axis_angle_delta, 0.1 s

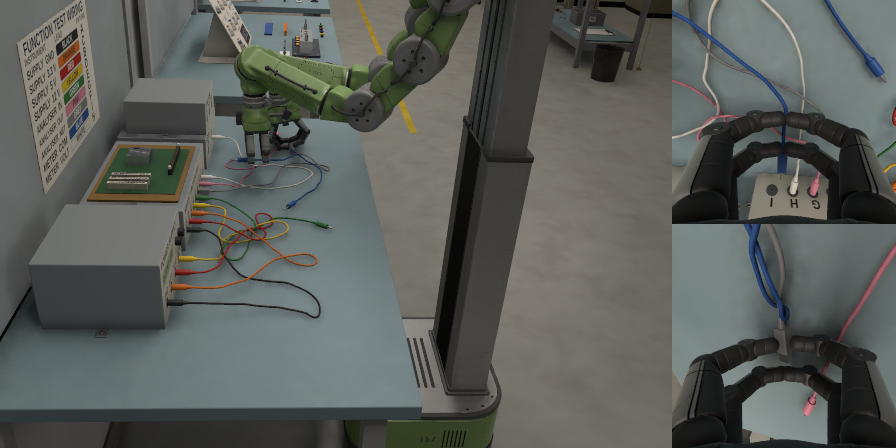R 406 -249 6, -21 -11 -97, 97 10 -22, 10, tips 18 -12 130, 18 14 131, -18 5 130, -18 -5 130. L 492 -3 64, -4 4 -100, -13 99 4, 0, tips 18 8 132, 18 -6 133, -18 -9 131, -18 8 131. Base. Camera 411 1590 781, -7 -87 -49, -100 5 5

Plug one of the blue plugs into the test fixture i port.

right position: -0.1 0.0 -0.4; rotation: -0.83 0.07 0.55 0.7; gripper: 0.0; thumb: 0.1 2.1 -1.7; index: -0.2 -3.1 -2.4; middle: 0.0 -2.8 -2.5; ring: 0.0 2.9 -2.6
left position: 2.7 0.3 -1.5; rotation: 0.38 0.39 -0.84 6.0; thumb: 0.0 -0.5 -0.3; index: 0.0 0.8 -0.5; middle: 0.0 0.5 -0.3; ring: 0.0 -0.5 -0.3
base: 0.0 0.0 0.0
